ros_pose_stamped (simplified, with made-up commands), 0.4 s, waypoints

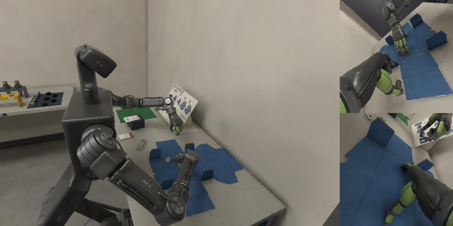R 436 -18 797, 1 2 -100, 18 98 2, 96, tips 15 -37 106, 21 130 107, 4 130 108, -13 130 105, -31 124 84. L 479 211 897, 3 -12 -99, -17 98 -12, 29, tips 16 -16 107, 16 -78 107, 6 -43 74, -10 -40 66, -22 -39 60. Base. Camera 96 -727 1569, 30 84 -45, 95 -31 5
right_pose: {position: {x: 0.4359, y: -0.0184, z: 0.7974}, orientation: {x: 0.089, y: 0.996, z: 0.010, w: 0.005}}
right_gripper: {position: 0.0960}
right_thumb: {thumb_x: 0.0149, thumb_y: -0.0366, thumb_z: 0.1058}
right_index: {index_x: 0.0212, index_y: 0.1299, index_z: 0.1073}
right_middle: {middle_x: 0.0038, middle_y: 0.1297, middle_z: 0.1081}
right_ring: {ring_x: -0.0128, ring_y: 0.1305, ring_z: 0.1046}
right_little: {little_x: -0.0306, little_y: 0.1242, little_z: 0.0845}
left_pose: {position: {x: 0.4791, y: 0.2115, z: 0.8971}, orientation: {x: -0.087, y: 0.994, z: -0.059, w: 0.009}}
left_gripper: {position: 0.0288}
left_thumb: {thumb_x: 0.0159, thumb_y: -0.0165, thumb_z: 0.1070}
left_index: {index_x: 0.0162, index_y: -0.0776, index_z: 0.1073}
left_middle: {middle_x: 0.0060, middle_y: -0.0431, middle_z: 0.0742}
left_ring: {ring_x: -0.0099, ring_y: -0.0402, ring_z: 0.0664}
left_little: {little_x: -0.0216, little_y: -0.0392, little_z: 0.0599}
base: {forward: 0.0000, left: 0.0000, turn_left: 0.000}

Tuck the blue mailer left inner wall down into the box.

right_pose: {position: {x: 0.4328, y: -0.0238, z: 0.7811}, orientation: {x: 0.090, y: 0.996, z: -0.018, w: -0.006}}
right_thumb: {thumb_x: 0.0149, thumb_y: -0.0353, thumb_z: 0.1070}
right_index: {index_x: 0.0212, index_y: 0.1298, index_z: 0.1074}
right_middle: {middle_x: 0.0029, middle_y: 0.1218, middle_z: 0.1142}
right_ring: {ring_x: -0.0128, ring_y: 0.1306, ring_z: 0.1045}
right_little: {little_x: -0.0309, little_y: 0.1251, little_z: 0.0831}
left_pose: {position: {x: 0.4440, y: 0.2641, z: 0.8529}, orientation: {x: 0.000, y: 0.998, z: -0.058, w: -0.003}}
left_index: {index_x: 0.0154, index_y: -0.0776, index_z: 0.1079}
left_middle: {middle_x: 0.0060, middle_y: -0.0427, middle_z: 0.0740}
left_ring: {ring_x: -0.0099, ring_y: -0.0402, ring_z: 0.0665}
left_little: {little_x: -0.0214, little_y: -0.0392, little_z: 0.0600}
base: {forward: 0.0000, left: -0.0001, turn_left: 0.000}
